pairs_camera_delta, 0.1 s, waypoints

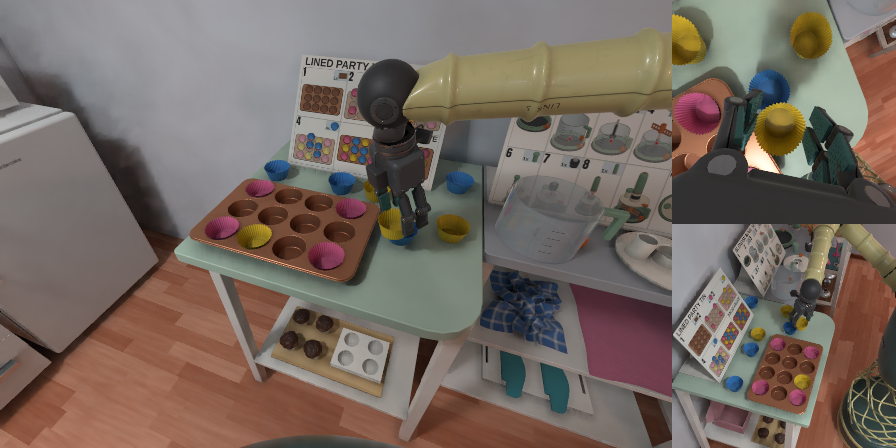R 126 -22 572, 24 65 72, 43 59 -68, 62. Head 9 41. Camera 1265, 0 -75 -66

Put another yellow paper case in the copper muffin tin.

position x=-50 y=-9 z=+12 rotation rx=+0.1 ry=+0.2 rz=+0.3 grip=-1
